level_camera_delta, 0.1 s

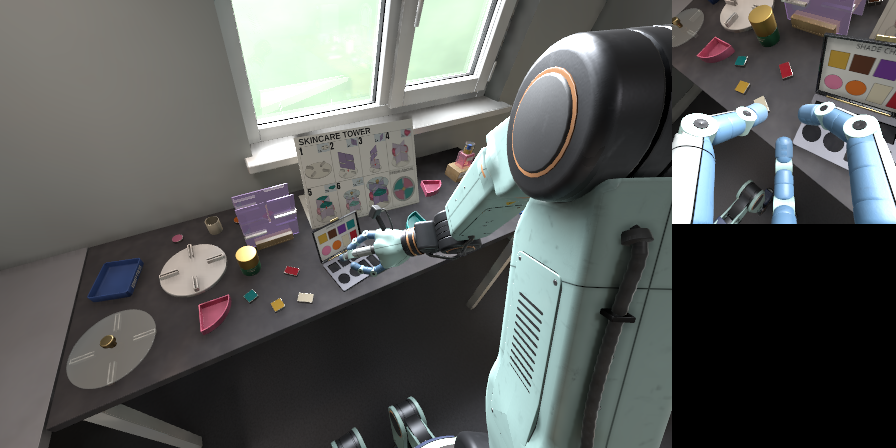R 37 524 407, -76 61 23, 63 58 51, 33, tips 0 -26 146, 21 12 146, -21 12 146. Base. Camera 669, 0 71 71, 100 0 0

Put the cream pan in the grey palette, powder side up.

R485512495489503498503t500499500i502501501m498501501
